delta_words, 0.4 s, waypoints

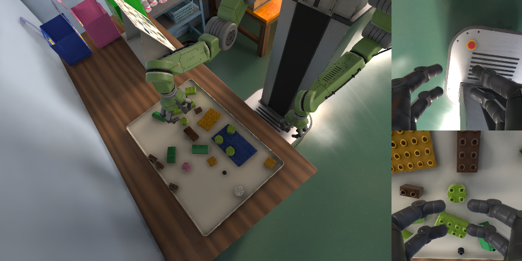R -188 700 422, 0 100 0, -74 0 -67, 26, tips 18 -21 130, 18 21 130, -18 20 131, -18 -20 131. L 312 957 433, 0 100 0, -71 0 70, 40, tips 18 28 146, 18 -28 146, -18 -28 146, -18 28 146. Base. Camera 1516, -15 89 43, 99 17 0

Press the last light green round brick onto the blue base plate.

R left 1 down 34 tipaway 0 close 1t500500499i500500500m500500500r500500500 L right 0 open 1t500500500i500499500m500499500r500501500 B500500500
